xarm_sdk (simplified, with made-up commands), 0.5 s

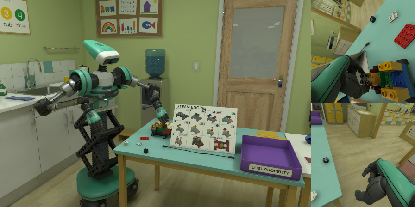R 457 -309 153, 17 38 -91, 90 -43 -1, 27, tips 15 18 124, 15 76 125, 6 44 74, -10 40 66, -22 39 59. L 567 167 89, 32 30 -90, -70 72 -2, 14, tips 14 -27 124, 15 -67 125, 6 -45 63, -10 -43 56, -22 -42 51. Base. Camera 1620 -1143 655, -64 73 -23, 75 66 1
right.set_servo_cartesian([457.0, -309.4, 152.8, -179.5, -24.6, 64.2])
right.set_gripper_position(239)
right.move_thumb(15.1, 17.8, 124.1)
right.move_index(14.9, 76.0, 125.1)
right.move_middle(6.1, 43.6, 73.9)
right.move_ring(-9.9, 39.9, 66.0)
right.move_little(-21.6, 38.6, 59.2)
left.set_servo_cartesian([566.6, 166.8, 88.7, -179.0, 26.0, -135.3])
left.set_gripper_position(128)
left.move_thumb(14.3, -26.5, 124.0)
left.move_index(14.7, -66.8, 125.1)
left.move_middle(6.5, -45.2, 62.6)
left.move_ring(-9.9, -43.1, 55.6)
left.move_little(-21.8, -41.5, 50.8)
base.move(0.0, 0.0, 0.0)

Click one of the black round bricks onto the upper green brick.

right.set_servo_cartesian([456.9, -309.5, 152.8, -179.5, -24.6, 64.2])
right.set_gripper_position(240)
right.move_thumb(15.2, 17.7, 124.2)
right.move_index(14.9, 75.2, 125.0)
right.move_ring(-10.0, 39.9, 66.1)
right.move_little(-21.1, 38.4, 59.0)
left.set_servo_cartesian([566.0, 167.6, 89.6, -179.0, 26.0, -135.3])
left.set_gripper_position(5)
left.move_thumb(17.2, -53.0, 115.2)
left.move_index(19.3, -41.7, 115.8)
left.move_middle(6.5, -45.0, 63.0)
left.move_ring(-9.9, -42.6, 55.7)
left.move_little(-21.5, -41.5, 50.8)
base.move(0.0, 0.1, 0.0)
